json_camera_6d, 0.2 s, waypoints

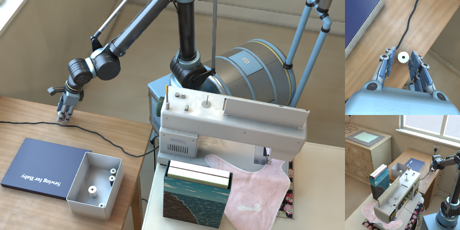R -458 -7 1617, -43 62 66, -19 -77 61, 44. Camera 1301, 3 -62 -78
{"arm": {"position": [-0.458, -0.007, 1.617], "rotation": [-0.883, -0.135, -0.450, -0.192, -0.771, 0.607], "gripper": 0.044}}

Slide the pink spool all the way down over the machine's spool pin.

{"arm": {"position": [-0.457, -0.006, 1.617], "rotation": [-0.883, -0.135, -0.450, -0.192, -0.771, 0.607], "gripper": 0.017}}
